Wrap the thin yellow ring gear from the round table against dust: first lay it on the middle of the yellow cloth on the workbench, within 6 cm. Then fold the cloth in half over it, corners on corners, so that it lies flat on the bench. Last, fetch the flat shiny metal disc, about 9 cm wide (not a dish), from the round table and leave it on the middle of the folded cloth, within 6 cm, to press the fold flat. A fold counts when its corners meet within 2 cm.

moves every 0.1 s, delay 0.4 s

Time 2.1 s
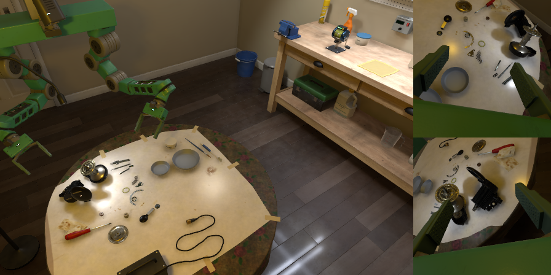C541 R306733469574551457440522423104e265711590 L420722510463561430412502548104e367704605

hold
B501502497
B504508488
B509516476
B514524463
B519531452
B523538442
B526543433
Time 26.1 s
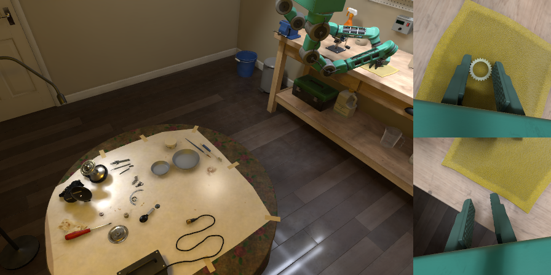C541 R786734706515582555596500473026e688715668 L820742726542578455427500432034e700680771

L500500500
hold
hold
hold
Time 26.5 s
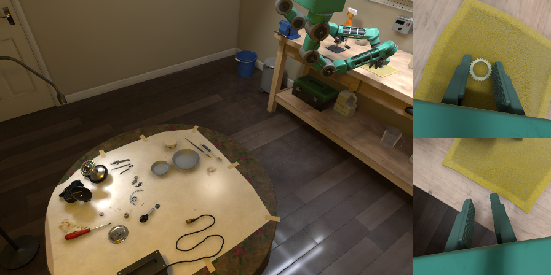C541 R786734706515582555596500473026e688715668 L820744726542578455427500432034e701680771

hold
hold
L499500500500500500512
hold
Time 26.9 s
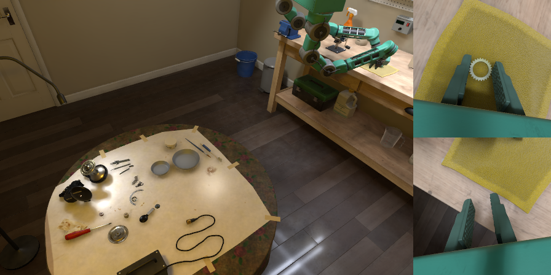C541 R786734706515582555596500473026e688715668 L820743726542578455427500432034e701680771

hold
Le499503500
hold
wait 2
Re500499500 L500495500e500503500
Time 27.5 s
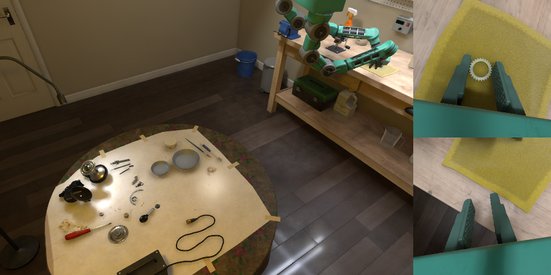C541 R786734706515582555596500473026e688715668 L820743726542578455427500432037e701680771

L500488500e498503501
L500482500e498500501
L501480500e498496500
L501485500e499496500
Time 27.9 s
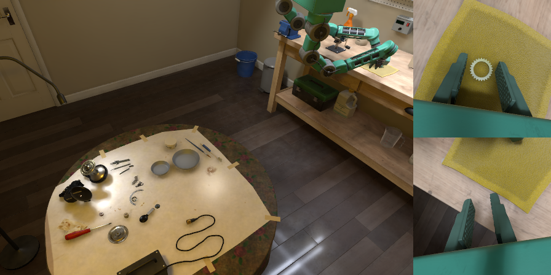C541 R786734706515582555596500473026e688715668 L820743726542578455427500432046e700681771

L500492500e500499500
Le500501500
hold
hold
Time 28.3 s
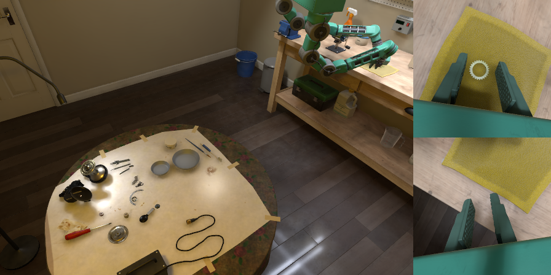C541 R786734706515582555596500473026e688715668 L820737726543578455427500432046e700681771

R504500498500502500500 L492499500500500500480
R508500497500503500500 L481499501
R513500494500506500500 L467498502501501501500
R516500492501507500500 L458498503501501502500
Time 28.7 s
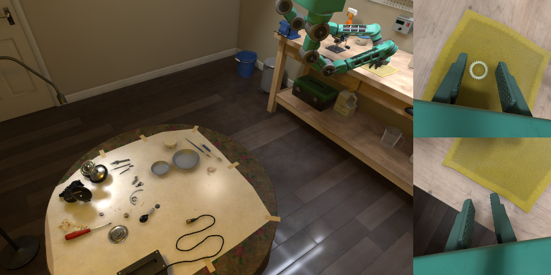C541 R786734706515582555596500473026e688715668 L820736726542578455427500432046e700681771

R523500489501509499500 L452497504
R528502487501510499500 L448500504501500502500
R528505487500510499500 L447503504
R525508488500508500500 L450506503
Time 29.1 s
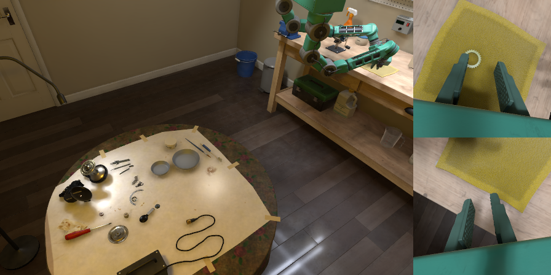C541 R790734704518582554595500468026e689714668 L812735727542579455427500432038e694687771

R519509491 L459508503501501501500
R514508494e505498499 L470509502e474516504
R507505497500501499500e503501499 L484506501e489508502
Re500501500 Le495505501
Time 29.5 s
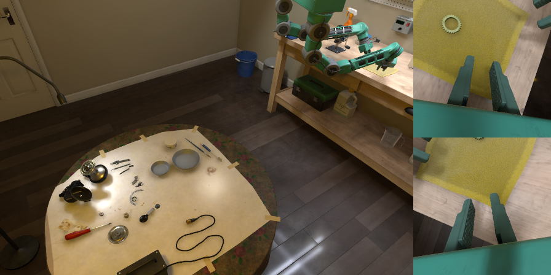C541 R799735700525582552590500457026e693713667 L792735729541580456427500432026e677697774

L499500500
hold
hold
R500508500 L500508500
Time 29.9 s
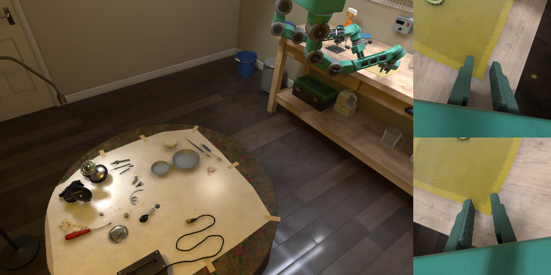C541 R804738698526581552589500454026e697712667 L782738729540581457426500432026e666703775

R501515501 L500515500
R500519501 L499519500
R500514501 L499514500
R500510500 L500510500
R500507500 L500507500
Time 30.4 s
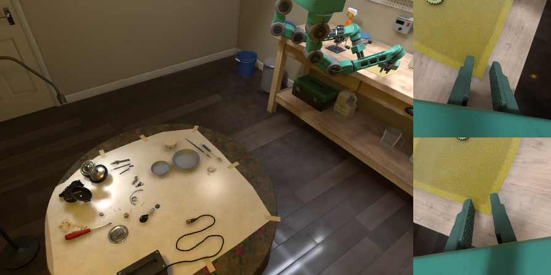C541 R804738698527581552589500454026e696712667 L782738729540581456426500432026e665704775

R500505500 L500505500
hold
hold
R499505500500500501490 L500505500500500501490
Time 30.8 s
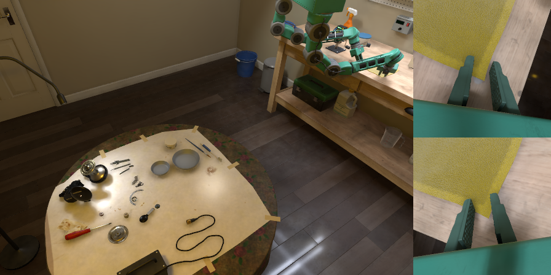C541 R804744698527581552589500454026e695714667 L782744729540581456426500432026e665705775

R499505501500500501490 L500505499500500501490
R500506501500500500490 L500506499500500501490
R499507502 L500507498
R498506503500500501490
R497505502500500501492 L499506498500500501490
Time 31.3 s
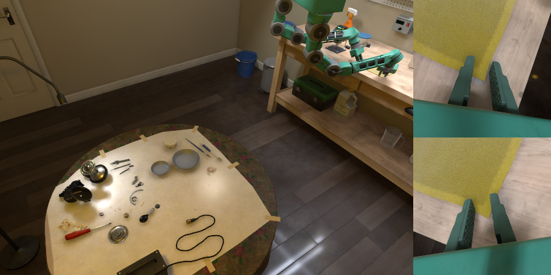C541 R805745698527581552589500454026e695714667 L782744729540580456426500432025e665705775

R497505501499500501493 L497505498500500501492
L497505499500500501494
hold
hold
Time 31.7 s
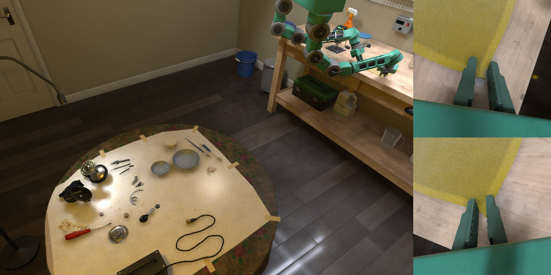C541 R805745699527581552589499454013e695714667 L783745729541580456426500432016e665705775

R501495503 L502495502
R505486506 L506485504
R510476509501500500495 L513475506
R516470511 L518469508
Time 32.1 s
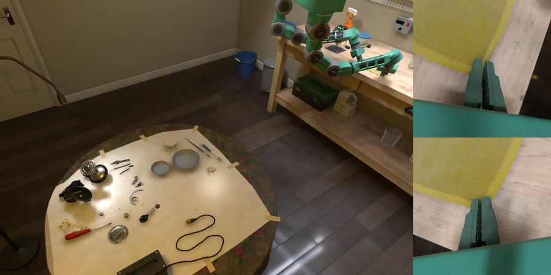C541 R805745699527581551589499454003e695714667 L783745729540580456426500432005e665705775

R519470512 L522470511
R518477511500501500500 L520478511
R510488507 L512488508
L504497503
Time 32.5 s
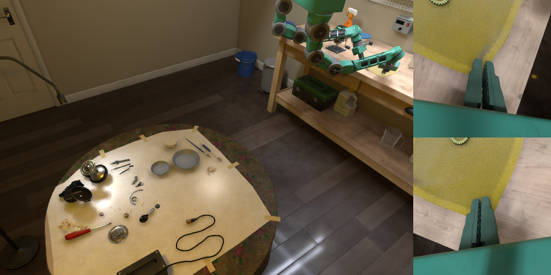C541 R807740701527581552589500454002e698712667 L786739730540581456426500432004e668703775

R498501500
hold
hold
hold
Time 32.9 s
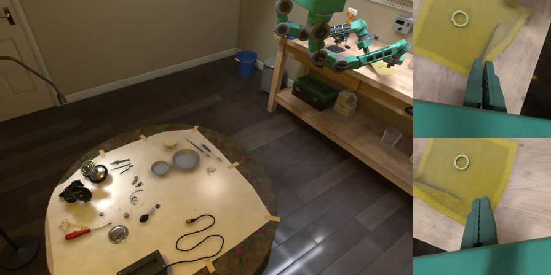C541 R813732704527581552588500453000e704707669 L793732734540581456426500432004e675698775

hold
hold
R499501499500500500526 L500501500
R491505496 L497504498
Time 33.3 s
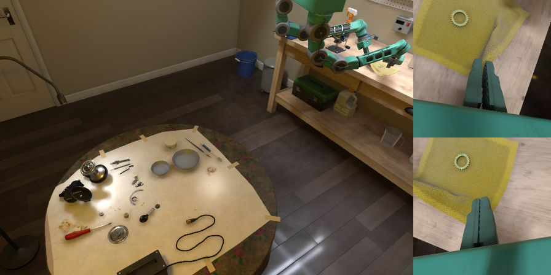C541 R813732704527581552588500453000e704707669 L792732734540581456426500432004e675698775

R482511492500499500500 L494509495
R475515490 L491512493
R475515489499499500500 L492512493
R485509493 L495508496
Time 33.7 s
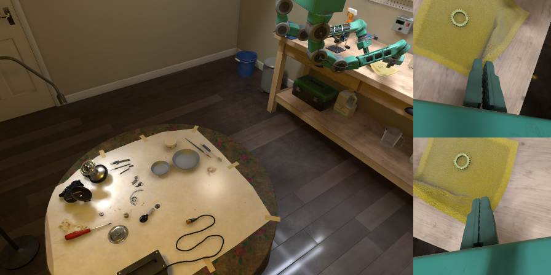C541 R812732704527581552588500453000e704707669 L792732734540581456426500432004e675698775

R494504497 L499503498500500499500
hold
hold
hold
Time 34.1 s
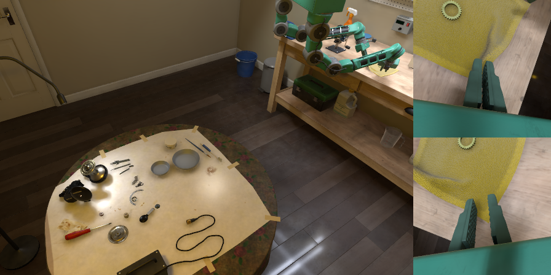C541 R804737700527581552589500454024e697711668 L789736731540581457426500432004e673700775

R500508498 L499501500
R501515496
R501519496
R500515498
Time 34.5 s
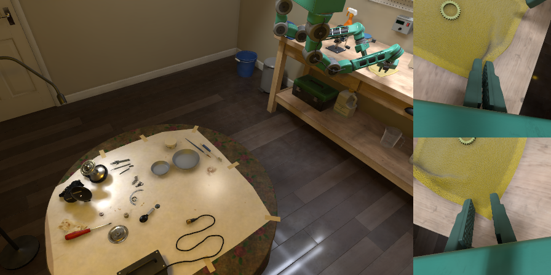C541 R803738700527581551589500454026e695712667 L789737731540580457426500432004e672700775

R500510500
R500507500
R500505500
hold
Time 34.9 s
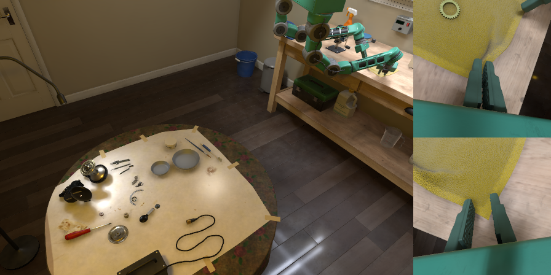C541 R803743699527581552589500454026e695713667 L789737731540580457426500432004e672700775

hold
R499505500500500501490
R499506501500500501490
R500507502500500500490
R499507503
hold
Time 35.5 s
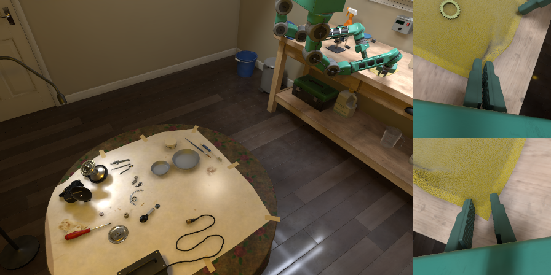C541 R804745699527581552589499454026e694714667 L789737731540580457426500432004e672700775

R498507502499500501490
R498506501499500501492
R498505501499500501494
hold
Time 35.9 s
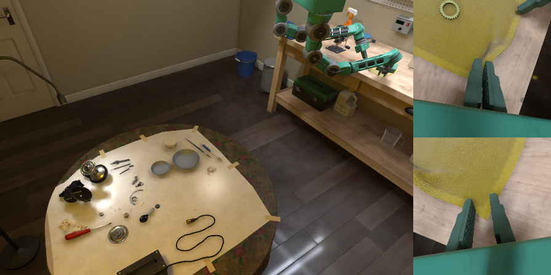C541 R804745699528581552589499454022e694714667 L789737731540580456426500432004e672700775

hold
R502495503 L504495503
R506486506 L509489506499499500500
R512475510501500500500 L515484510
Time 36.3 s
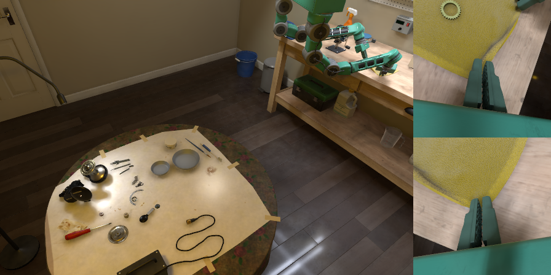C541 R804745700527581552589499454005e694714667 L789737731540580457426500432004e672701775

R516470511 L519484511
R518471512501501500500 L521487513
R520476513 L521491513
R524482515501501500500 L522497514
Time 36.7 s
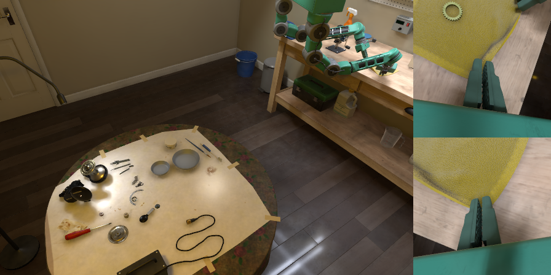C541 R804744701527582551589500454005e695713668 L790735732540580456427500432004e673700775

R528487516 L522503514499500499500
R529497516501500499500 L521509514
R529505516 L520513513
R526516515501500499500 L519516513
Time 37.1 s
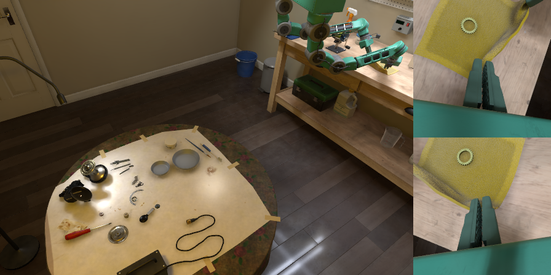C541 R811733705527581552588500453005e703707669 L798730736541580456427500432004e680695776

R524520514 L517518511
R520523511 L514518510
R517521509 L511516508
R510514505 L507510505
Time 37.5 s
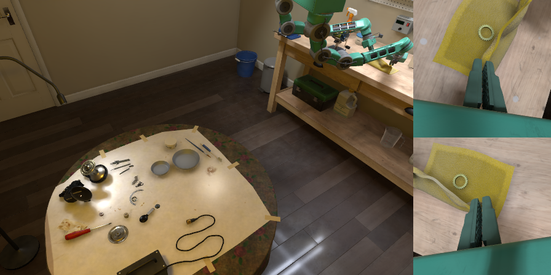C541 R821731711527580553588500453005e712701671 L806733741541579455427499432004e686692778

hold
R500501500
R499501500501500500500
hold
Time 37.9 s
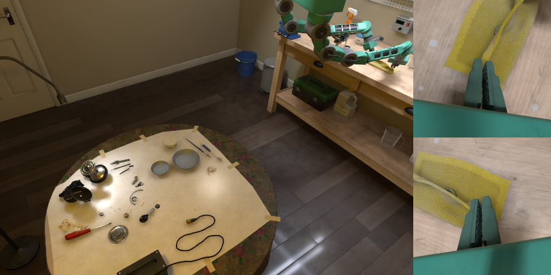C541 R829739716528580554588501453005e718696673 L812739745541579455427500432004e691690779

hold
hold
R504500502 L503500502
R508500504 L507500504
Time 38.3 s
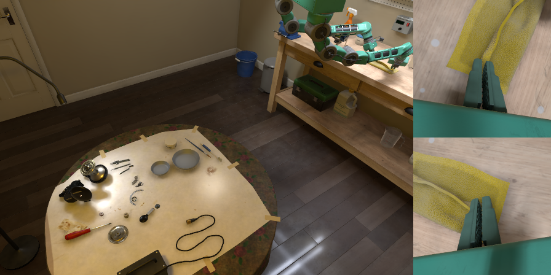C541 R830740717528580554588500453005e719696673 L812740746541579455427500432004e692690779

R511500506 L510500506
R511499506 L510500506
R506500504 L506500504
hold
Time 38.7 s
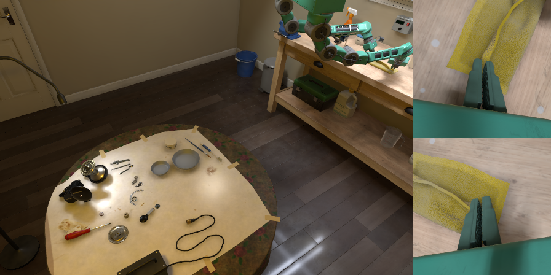C541 R831740717528579554588501453005e719696673 L812740746541579455427500432004e692689779

R500500500
hold
hold
hold
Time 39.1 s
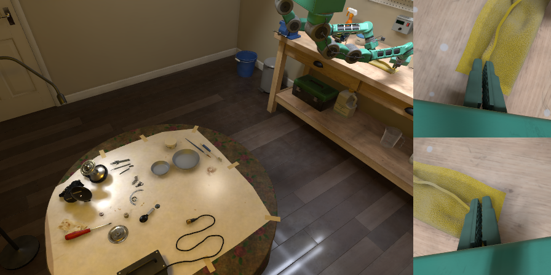C541 R834740719528579554588501453005e723692674 L816740748541579455427500432004e695687780

R500500500500500500513 L500500500500500500513
hold
hold
hold
hold
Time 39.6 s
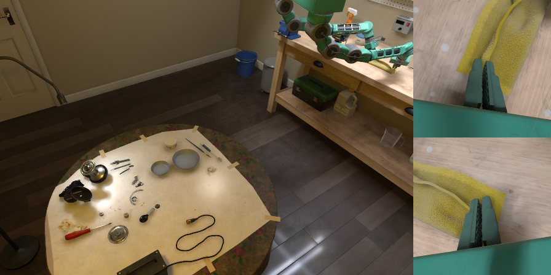C541 R834740719528579554588501453005e723692674 L816740748541579455427500432004e695687780

hold
hold
hold
R500499500 L500499500
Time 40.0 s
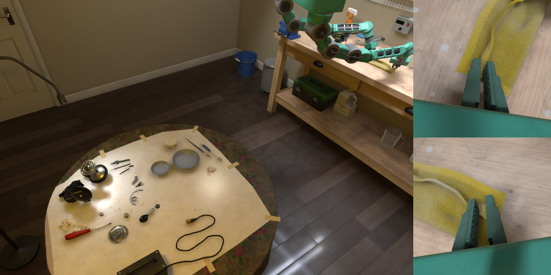C541 R834740719528579554588501453017e723692674 L816740748541579455427500432011e695687780

R500492500 L500491500
R500482500 L499480501
R500469499 L497465503
R500462499e501493500 L492457506500501500500
R500464499e503494500 L479460513500502500500
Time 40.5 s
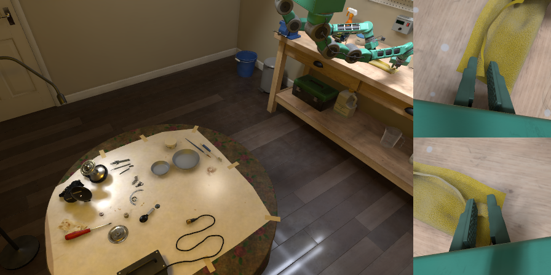C541 R834740719528579554588501453018e723692674 L816740748541579455427500432017e695686780

R499472500 L467469519500504501500
R499485500 L457481524501505501500
L456488525501506501500
R500499500 L462492522501505501500
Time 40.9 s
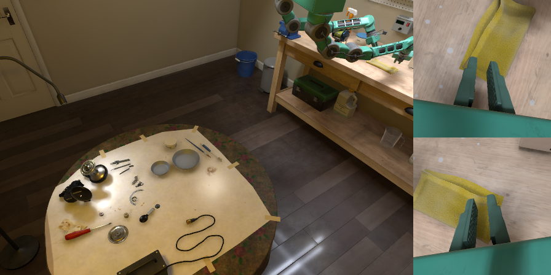C541 R834729719528579554588500453018e723690674 L814727749541579455427500432017e694684780

L472495516
L485497508500502501500
L494499503
hold
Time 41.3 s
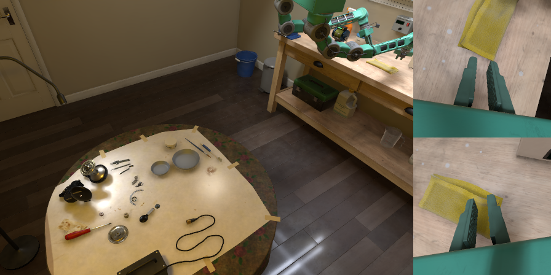C541 R834723719528579554588501453018e724688674 L799719758539580454423500437017e684688784

hold
hold
B497499498
B490494491
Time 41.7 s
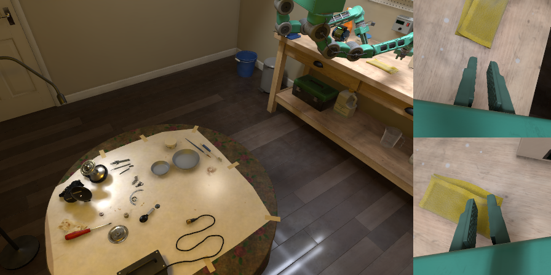C541 R834723719528579554588501453018e724688674 L793718761537580453421500438017e678690785

B480488481
B469482471
B459477462
L498501499 B450472455
B444469449
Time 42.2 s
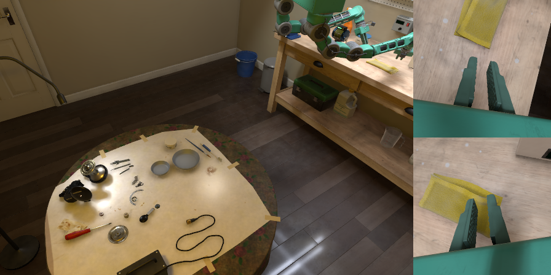C541 R834723717529579554588501453018e722688673 L793718760536580453421500439017e678690784

B441468446
B439467445
B440468446
B443469448
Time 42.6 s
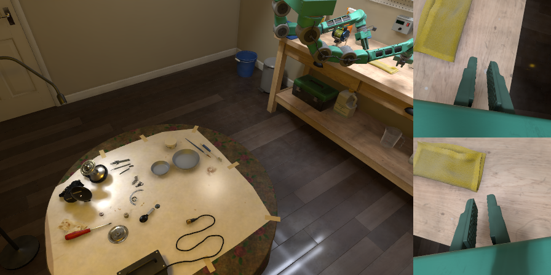C541 R818723686534579551583501444018e703688653 L782718732531580449415500447017e671690768

B449472453
B456475459
B465480468
B476486477
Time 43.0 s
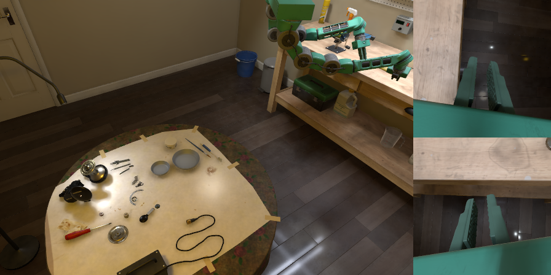C541 R788723641541579545573501432018e670688627 L760718693523580445408500461017e655690746

B487493488
B494496493
B494491491
B488481482
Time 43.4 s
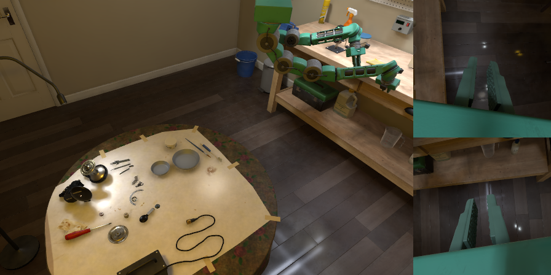C541 R760723610546579540565501424018e642688611 L738718664516580443404500472017e641690730

B479470471
B472461461
B466454454
B462450449
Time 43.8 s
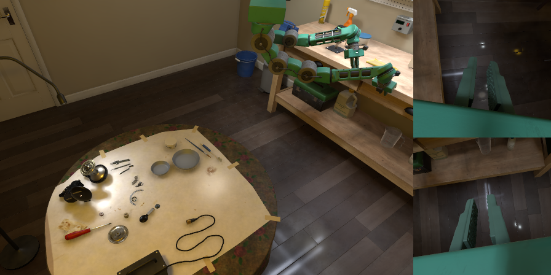C541 R754723604548579539562501422018e635688607 L734718659515580442403500475017e638690726

B459447445
B458445443
B459446444
B461449448
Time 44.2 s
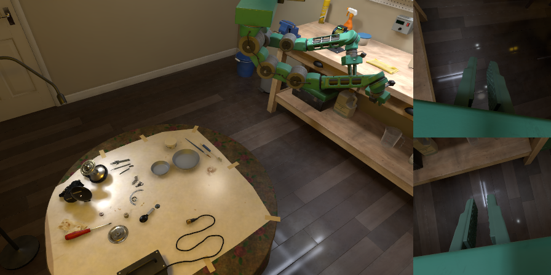C541 R732723574551579533554501416018e613688590 L717718631508580441401500485017e629690708

B464453452
B469459458
B476467467
B484477477
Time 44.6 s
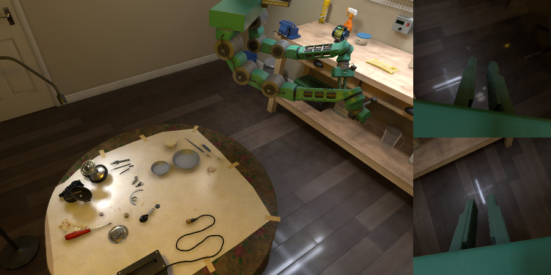C541 R691723533556579525540501408018e577688568 L685718592499580440400499501017e611690683

B492488487
B497494493
B498490491
B496478482
